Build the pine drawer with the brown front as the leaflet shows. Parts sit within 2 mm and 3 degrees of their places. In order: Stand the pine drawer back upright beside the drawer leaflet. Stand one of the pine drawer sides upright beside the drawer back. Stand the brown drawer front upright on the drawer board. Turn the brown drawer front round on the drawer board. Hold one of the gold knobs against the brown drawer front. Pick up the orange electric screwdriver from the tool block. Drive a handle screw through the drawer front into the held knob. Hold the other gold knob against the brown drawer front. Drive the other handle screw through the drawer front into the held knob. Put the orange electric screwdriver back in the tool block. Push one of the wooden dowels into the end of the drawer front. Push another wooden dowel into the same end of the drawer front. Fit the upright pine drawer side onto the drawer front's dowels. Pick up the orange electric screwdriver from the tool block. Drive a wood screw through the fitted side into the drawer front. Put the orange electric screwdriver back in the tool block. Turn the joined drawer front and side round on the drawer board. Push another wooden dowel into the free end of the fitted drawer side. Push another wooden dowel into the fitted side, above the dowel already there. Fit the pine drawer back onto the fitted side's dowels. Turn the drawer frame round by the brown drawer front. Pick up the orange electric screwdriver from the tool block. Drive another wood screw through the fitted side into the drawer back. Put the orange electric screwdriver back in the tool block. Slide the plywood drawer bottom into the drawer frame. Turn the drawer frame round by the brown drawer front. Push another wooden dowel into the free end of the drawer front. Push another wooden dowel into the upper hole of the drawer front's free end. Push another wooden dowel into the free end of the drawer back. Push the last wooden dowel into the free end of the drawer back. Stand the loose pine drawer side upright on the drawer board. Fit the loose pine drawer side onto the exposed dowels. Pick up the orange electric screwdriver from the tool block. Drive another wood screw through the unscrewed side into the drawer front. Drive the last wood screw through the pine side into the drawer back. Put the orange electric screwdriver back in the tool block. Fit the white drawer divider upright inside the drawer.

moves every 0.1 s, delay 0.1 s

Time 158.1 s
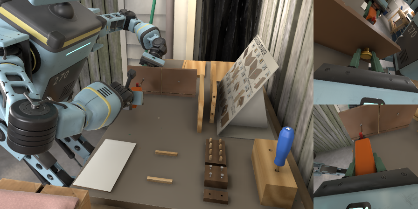C527 R479619486516547587598500481042e433578373 L486617535466546418409462517029e459569637

R500499502 L500500501
R500499504
R501499504 L500500501
R501500504
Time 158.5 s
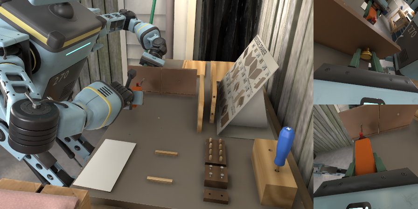C527 R479619487516547587598500481042e434578373 L486617535466546418409462517029e459569637

hold
hold
hold
hold
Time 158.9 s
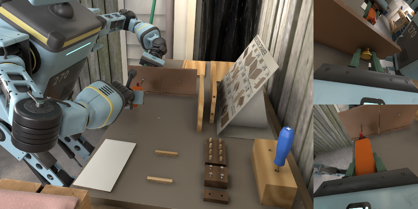C527 R479619488516547587598500481042e435578374 L486617535466546418409462517029e458569637

R500499501
R500499502
R500499503
R500499503
R500499503 L500500499
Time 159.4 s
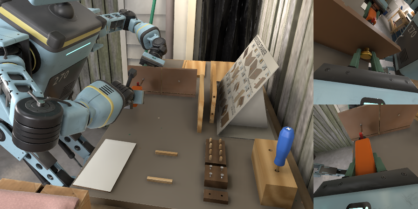C527 R479619489516547587598500482042e435578374 L486617535466546418409462517029e458569637

R500499503 L499500498
R500499503 L499499497
R500499504 L498499496
hold
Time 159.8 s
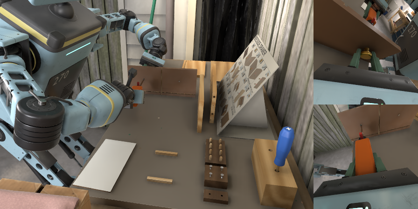C527 R479619489517548586598500481042e436578375 L486617535466546418409462516029e458569637

L498500496499501500500
hold
hold
R500499505
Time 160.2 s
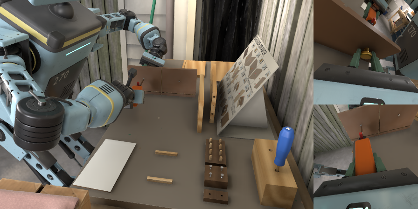C527 R479619489516547587598500481042e436578375 L486617535466546418409462517029e458569637

hold
hold
hold
hold
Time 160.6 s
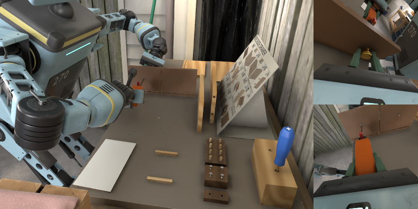C527 R479619489517547586598500481042e436578375 L486617535466546418409462517029e458569637

hold
hold
hold
hold
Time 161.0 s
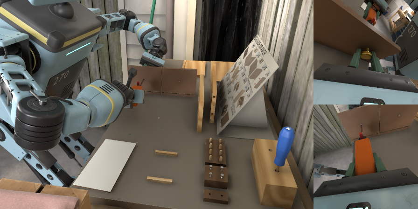C527 R479619489517547586598500481042e436577375 L486617535466546418409462517029e458569637

hold
R500500505
hold
R500500505501500500500 L498500495
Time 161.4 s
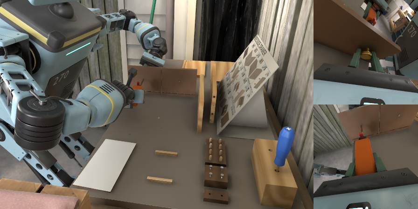C527 R479619489517547586598500481042e436578375 L486617535466546418409462517029e458569637

hold
hold
hold
hold
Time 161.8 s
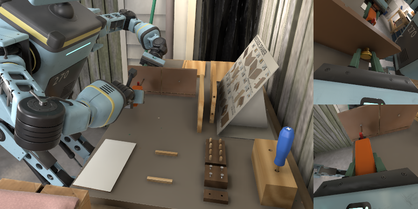C527 R479619489517547587598500481042e436578375 L486617535466546418409462517029e459569637

hold
hold
hold
hold
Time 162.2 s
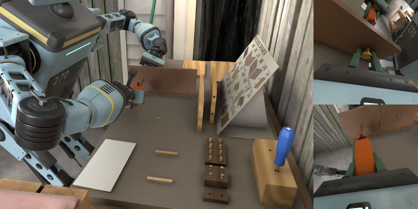C527 R479619489517547587598500481042e436578375 L486617535466546418409462517029e459569637

hold
hold
hold
hold
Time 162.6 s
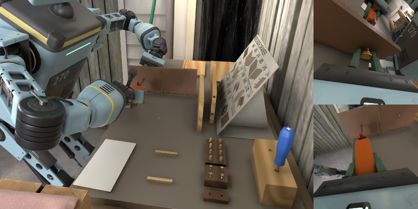C527 R480619490517547587598500481042e436578375 L486617535466546418409462517029e459569637

hold
R500499505 L497500495
hold
hold
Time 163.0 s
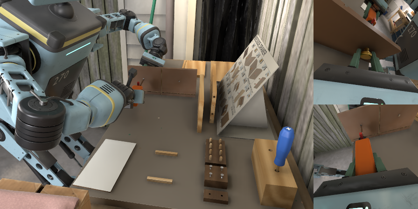C527 R479619490517547587598500481042e436578375 L486617535466546418409462517029e459569637

R500499505
hold
hold
hold
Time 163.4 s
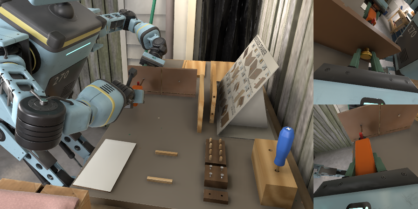C527 R479619490517547587598500481042e436578375 L486617535466546418409462517029e459569637

L498500494
R500499505
hold
hold
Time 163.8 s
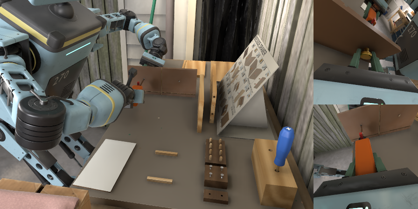C527 R480619490517547587598500481042e436577375 L486617535466546418409462517029e459569637

hold
hold
hold
hold
